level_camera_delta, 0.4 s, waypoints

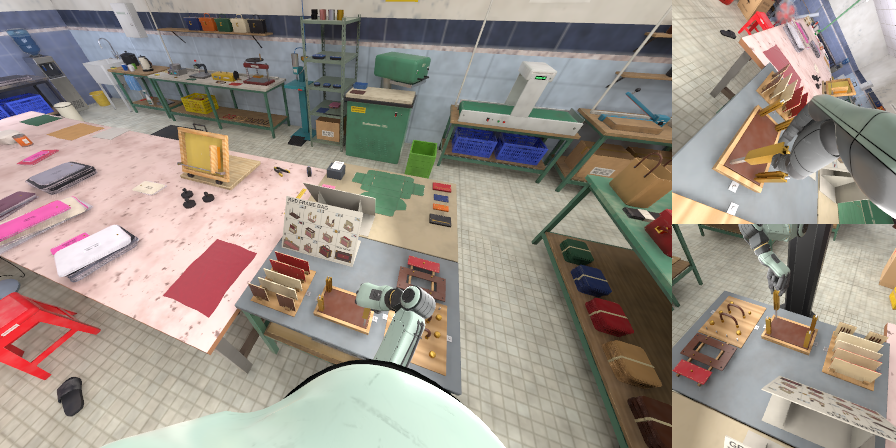R 118 802 360, 8 96 26, -92 -2 39, 7, tips 20 37 149, 22 72 150, 8 54 76, -13 52 68. Base. Head 23 46. Camera 1009, 0 72 70, 100 0 0

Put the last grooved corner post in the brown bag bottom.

R500555500500499500493t502516495i502486495m500499500r500499500 B501500500 E497500
